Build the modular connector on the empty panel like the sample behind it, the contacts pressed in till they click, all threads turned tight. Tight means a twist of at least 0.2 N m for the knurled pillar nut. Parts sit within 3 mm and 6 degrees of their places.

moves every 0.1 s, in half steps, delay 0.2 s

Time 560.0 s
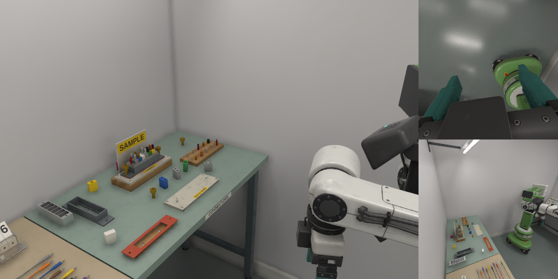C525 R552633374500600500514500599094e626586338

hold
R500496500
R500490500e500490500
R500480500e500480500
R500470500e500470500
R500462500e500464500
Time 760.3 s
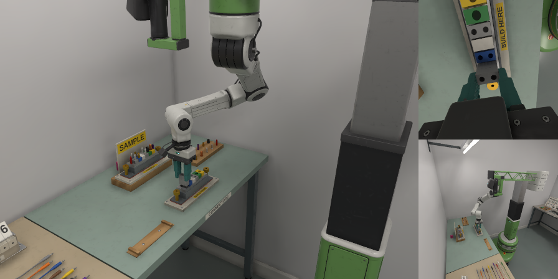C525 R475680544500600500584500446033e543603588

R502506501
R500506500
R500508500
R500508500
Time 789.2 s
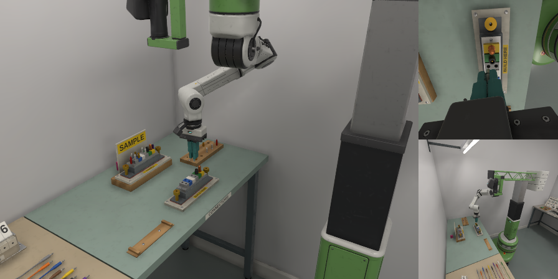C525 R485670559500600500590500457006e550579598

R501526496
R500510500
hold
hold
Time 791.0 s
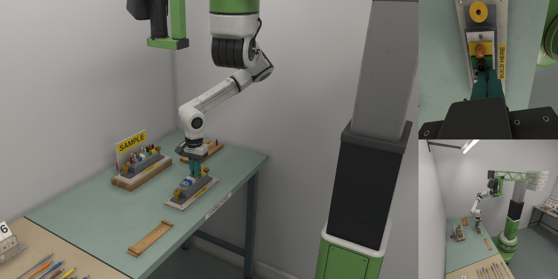C525 R486684556500600500591500458006e548587595

R500512500
R500516500
R500520500
R500524500e505518491
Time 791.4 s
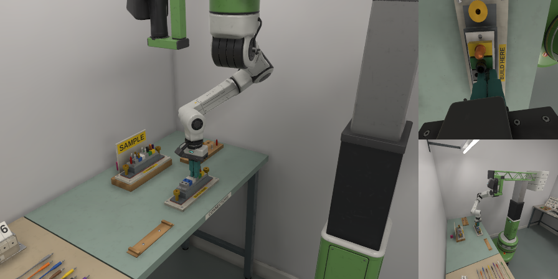C525 R486685556500600500591500458006e547587595

R500528500
R502532501
R502534501
R500500500
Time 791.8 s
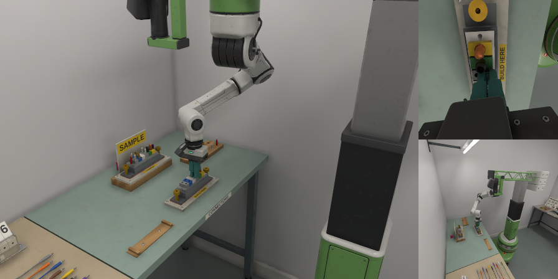C525 R486685556500600500591500458006e548588595

hold
R500502500
hold
hold
hold
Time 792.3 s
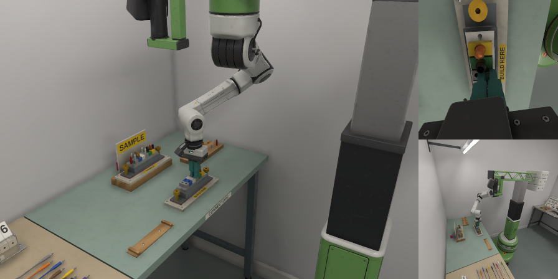C525 R486685556500600500591500458006e548587595

R500500500
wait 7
R500500500500500500510
R500500500500500500507
hold
hold
hold
hold
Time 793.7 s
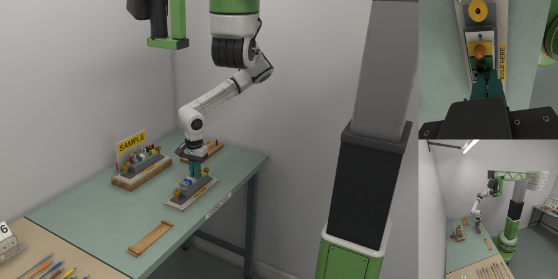C525 R486685556500600500591500458016e548587595

R500496500
R500484500
R500468503
R501442508
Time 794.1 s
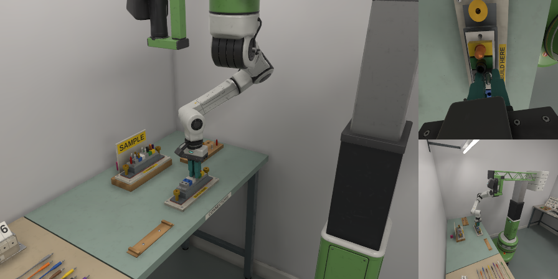C525 R486684556500600500591500458013e548586595

R499424520500502500500e514446514
R495426547500508500500e522440510
R493444573500516500500e525442507
R490472592500520500500e523456503
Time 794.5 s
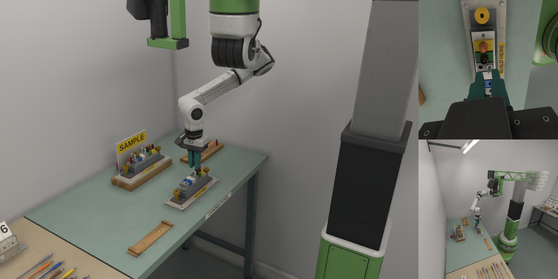C525 R486671559500600500590500457013e551576598

R488494601500520500500e517478498
R488510605500522500500
R490520605500522500500
R490524602500522500500
